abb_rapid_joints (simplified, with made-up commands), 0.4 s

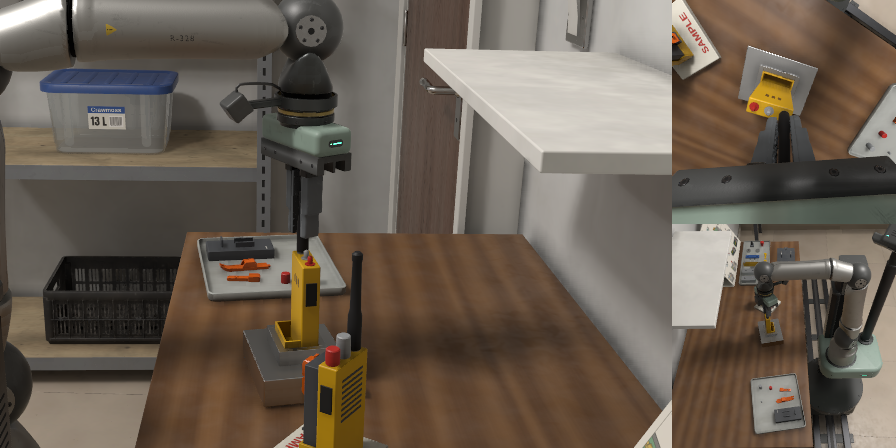R joints 60 -4 -27 93 -2 90 150, 51 -376 185, 0 0 -100, 84 55 0, 13. Torso joints 236. Base. Camera -979 -330 527, 95 -8 -31, -7 -100 3
MoveAbsJ [59.7,-3.7,-26.8,92.8,-1.6,90.5,150.5], v10, fine, tool0;
g_MoveTo 13.2;
Set_torso [236.2];
Set_base [0.0,0.0,0.0];

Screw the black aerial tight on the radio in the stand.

MoveAbsJ [59.7,-3.7,-26.9,92.8,-1.6,90.5,149.8], v10, fine, tool0;
g_MoveTo 27.2;
Set_base [-0.3,0.0,0.0];
